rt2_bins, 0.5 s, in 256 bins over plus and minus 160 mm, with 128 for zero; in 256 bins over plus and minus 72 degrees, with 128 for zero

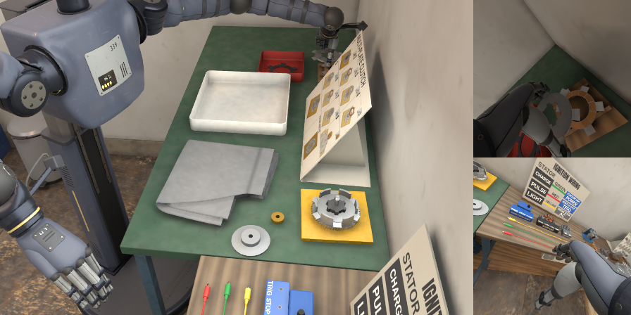R 416 -447 1052, 0 0 -100, 100 0 0, 96, tips 15 -12 123, 21 106 124, 4 106 125, -13 107 122, -28 104 102. L 452 734 926, -6 1 -100, 34 -94 -2, 96, tips 15 21 118, 21 -115 119, 4 -114 121, -12 -109 121, -28 -106 101. Camera 892 -688 1705, -39 65 -65, 87 49 -4

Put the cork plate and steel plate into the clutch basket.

0 128 128 128 128 128 128 0 128 128 128 128 128 128 128 128 128 128 128 128 128 128 128 89 59 136 128 128 111 0 128 128 128 128 128 128 128 128 128 128 128 128 128 128 128
